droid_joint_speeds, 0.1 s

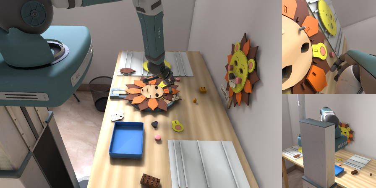R joints -48 82 87 -33 -38, 455 432 50, 42 -8 -90, 21 98 1, 37, tips 15 11 113, 15 83 114, 6 43 74. Torso joints 850. Base. Camera 318 -428 695, -3 78 -62, 100 4 0

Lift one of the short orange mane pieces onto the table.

[-0.01, 0.05, -0.03, -0.02, 0.01, 0.61, 0.000, 0.000, 0.000, 0.000, 0.000, 0.000, 0.000, 0.000, 0.000, 0.000, 0.000, 0.000, 0.00]
